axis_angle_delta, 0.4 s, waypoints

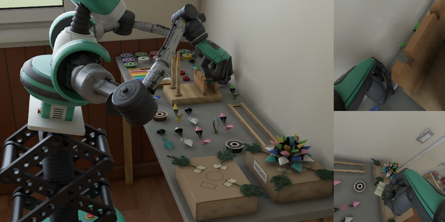R 474 -328 259, 0 0 -100, 81 -59 0, 0, tips 18 38 107, 20 51 108, 7 45 64, -10 42 58, -22 41 52. L 702 252 7, 9 -4 -100, -86 50 -10, 0, tips 17 -37 106, 19 -52 108, 6 -44 70, -10 -40 62, -21 -39 55. Base. Camera 17 -1592 774, 21 88 -42, 97 -23 0

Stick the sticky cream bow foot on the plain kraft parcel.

right thumb: 0.1 0.4 -0.1; index: 0.0 -0.4 -0.2; middle: 0.0 0.0 0.0; ring: 0.0 0.0 0.0; little: 0.0 0.0 0.0
left position: 0.0 0.0 0.2; thumb: 0.1 -0.2 -0.1; index: 0.1 0.2 -0.1; middle: 0.0 -0.1 -0.4; ring: 0.0 0.0 -0.3; little: 0.0 0.0 -0.2
base: 0.0 0.0 0.0
